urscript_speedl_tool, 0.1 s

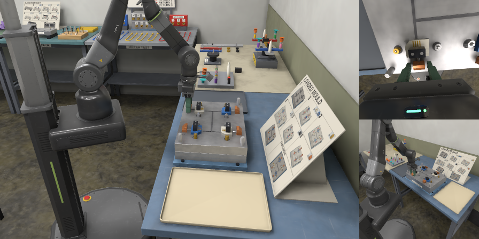R 30 587 1154, 0 100 0, -13 0 -99, 43. Base. Camera 687, -1 49 87, 100 2 0

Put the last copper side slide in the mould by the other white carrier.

speedl(in_tool([-0.002, -0.001, -0.071, 0.00, 0.00, 0.00]), a=5)
rq_move(156)
set_base([0.000, 0.000, 0.00])
